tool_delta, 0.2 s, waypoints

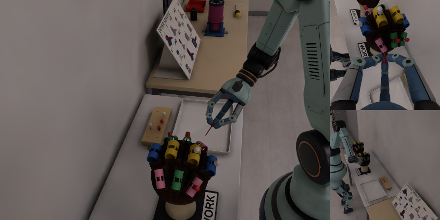R 115 620 648, -62 61 -50, -58 7 81, 7, tips 0 -12 145, 10 6 146, -10 5 145. Base. Camera 867, -4 65 75, 100 5 0

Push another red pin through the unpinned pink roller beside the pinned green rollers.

R500487508501503503501t500518490i478486483m523487484 B500500500
